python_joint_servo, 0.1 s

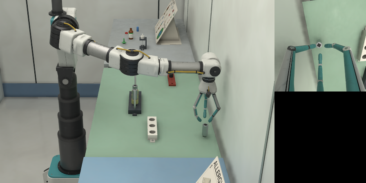R joints 81 35 -79 39 -100 87 41, 708 -343 98, -1 1 -100, -80 60 1, 37, tips 0 -25 199, 21 12 199, -22 13 200. Torso joints 399. Base. Camera 381 -2106 1109, 0 90 -44, 100 0 0
arm.servo_j([1.411, 0.608, -1.371, 0.677, -1.737, 1.526, 0.707])
arm.gripper.move(0.037)
arm.move_thumb(0.000, -0.025, 0.199)
arm.move_index(0.021, 0.012, 0.199)
arm.move_middle(-0.022, 0.013, 0.200)
torso.move(0.399)
base.move(0.000, 0.000, 0.000)

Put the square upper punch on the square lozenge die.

arm.servo_j([1.402, 0.594, -1.372, 0.638, -1.743, 1.502, 0.683])
arm.move_index(0.022, 0.012, 0.199)
arm.move_middle(-0.022, 0.013, 0.199)
